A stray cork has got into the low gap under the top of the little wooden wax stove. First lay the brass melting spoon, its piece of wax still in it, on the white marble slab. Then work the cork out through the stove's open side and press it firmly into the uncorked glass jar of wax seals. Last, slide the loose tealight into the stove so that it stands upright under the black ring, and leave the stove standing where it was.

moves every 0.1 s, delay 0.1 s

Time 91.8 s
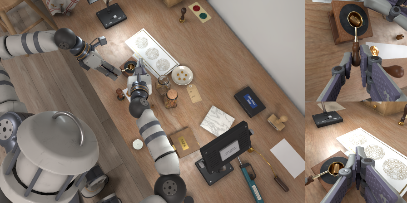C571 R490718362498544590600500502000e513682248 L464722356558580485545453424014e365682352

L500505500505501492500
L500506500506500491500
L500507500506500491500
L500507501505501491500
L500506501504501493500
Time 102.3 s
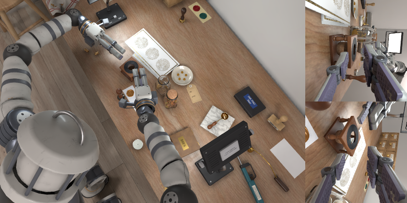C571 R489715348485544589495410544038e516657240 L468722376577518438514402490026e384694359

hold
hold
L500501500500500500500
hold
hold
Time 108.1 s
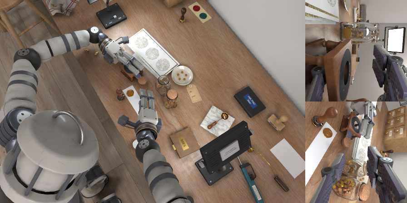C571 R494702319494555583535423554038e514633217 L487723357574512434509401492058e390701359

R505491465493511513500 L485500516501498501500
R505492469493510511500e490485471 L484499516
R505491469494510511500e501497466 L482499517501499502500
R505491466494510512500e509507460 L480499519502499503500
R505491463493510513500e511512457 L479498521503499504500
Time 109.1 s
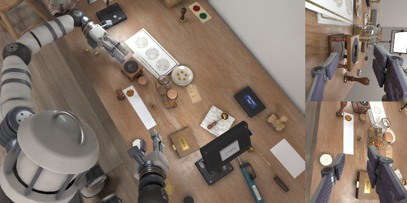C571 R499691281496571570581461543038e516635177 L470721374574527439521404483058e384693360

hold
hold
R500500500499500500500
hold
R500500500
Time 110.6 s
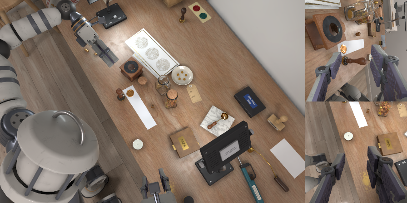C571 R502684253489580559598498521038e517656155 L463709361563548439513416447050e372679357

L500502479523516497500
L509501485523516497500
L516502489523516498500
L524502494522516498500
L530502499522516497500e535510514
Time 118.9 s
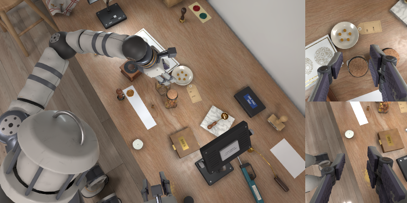C571 R502684252488581558598500519038e517656154 L515701345545589509519500402046e430677359

hold
L500500500500500500460
L500500500500500500476
hold
L500503500
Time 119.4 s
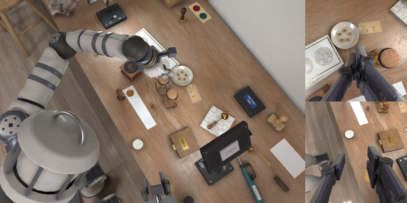C571 R502684252488581558598500519038e517656154 L515701345545589509519500402000e430677359

L500506500
L500507500
L501507500
L501507500
L501509501
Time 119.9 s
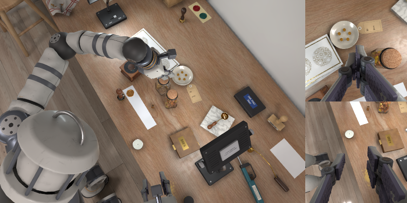C571 R502683252488581558598500519038e517656154 L515704345545589509520500402000e430678359

L501512501
L501514501
L501516501
L501517501
hold
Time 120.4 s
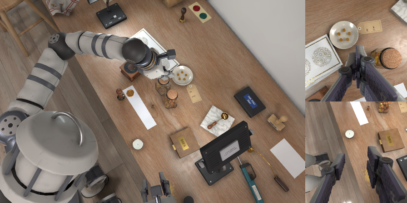C571 R502684252488581558598500519038e517656154 L515704345546588509519500402000e429678360

L502517501
L502518501
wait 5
L502507502
L501497502
L496489501
L489482498
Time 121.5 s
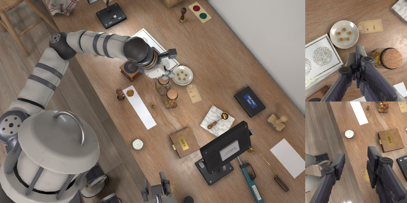C571 R502684252488581558598500519038e517656154 L515703346544589508519500402000e430678359

L482485496
L481492496
L487497498
L494499499
hold
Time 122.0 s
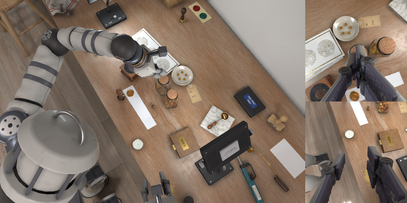C571 R502683252488581558598500519038e517656154 L508698344545589509520500402000e425675361

L500501500
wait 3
L501502500
hold
L500501500
hold
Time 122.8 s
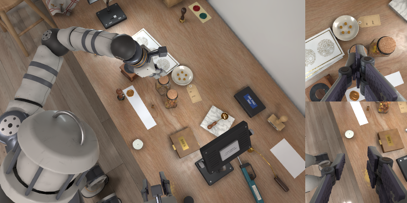C571 R502683252488581558598500519038e517656154 L508698344545589509519500402000e425675361

hold
L497502491500503502540
L493504482501507503540
L489507471501511505540
L485509463501514507540
L482510456501516508540e512502496
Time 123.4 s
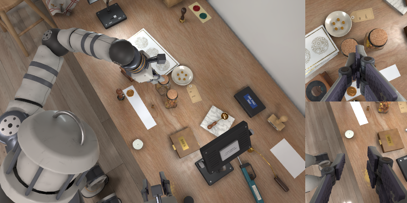C571 R502683252488581558598500519038e517656154 L505700337542591506511502401000e425675361

L482510453501517509540e516503495
L481511452500517509522
L481511453500517509500e517493493
L481510453501517509500e520487490
L481510453501517509500e524492488
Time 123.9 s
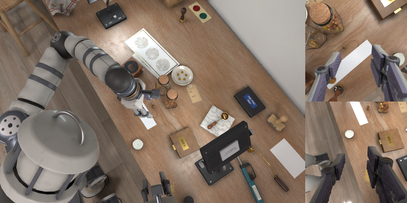C571 R502684252488581558598500519038e517656155 L495705314529596498481503402052e433674358

L482510453500517509500
L482512456500516509500
L487517467500512507500
L492523479500508504500
L497524490
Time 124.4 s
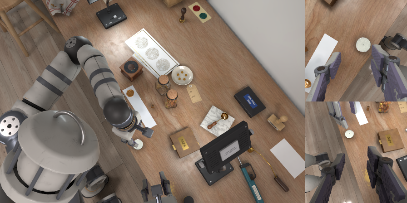C571 R502683252488581558598500519038e517656155 L486711292514599494455501411052e445672351

L499520496
L500511499
hold
hold
hold
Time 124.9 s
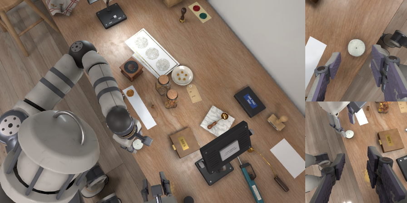C571 R502683252488581558598500519038e517656154 L485719289512599494452500412052e446676351

hold
L500508500
L500515499
L500517499
L500515499
L500513500e499511500
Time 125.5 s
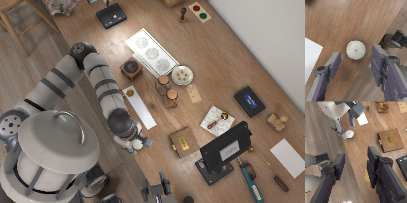C571 R502684252488581558598500519038e517656154 L485725289512599494452500412052e446679351

L500510500
L500509500
L500508500
L500505500
hold
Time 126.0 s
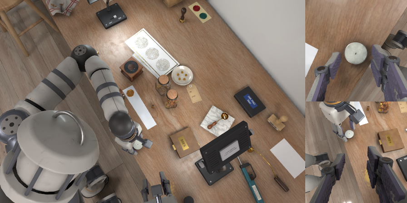C571 R502684252488581558598500519038e517656154 L486730289512599494452500412052e446683351

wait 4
L500499500
hold
hold
hold
L500500500500500500483
hold
hold
hold
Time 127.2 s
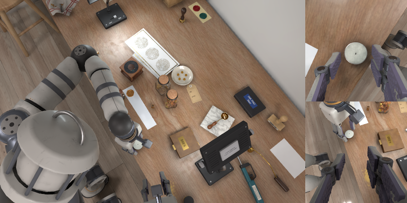C571 R502684252488581558598500519038e517656154 L485730289512599494452500412052e446683351

hold
hold
L500495500
L500485500
L497477502500501500500
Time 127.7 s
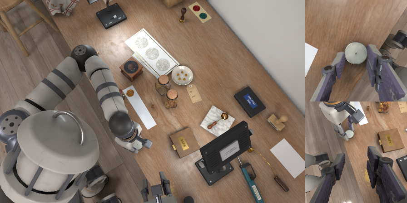C571 R502684252488581558598500519038e517656154 L485729289512599494452500412037e446682351

L494474505499502500500
L487472511499503499500
L478470518499505498500e474490515
L472471526499506498500
L471474534498507498500
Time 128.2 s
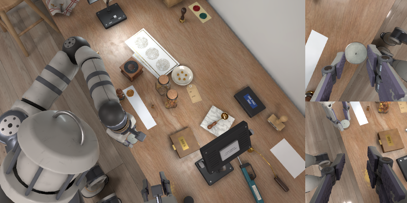C571 R502684252488581558598500519038e517656154 L480715293514599492448500415037e440675355

L475480540498508498500
L480488546499508498500
L484495551499507498500e440502509
L487499553499507498500e444503504
L488500553499507498500
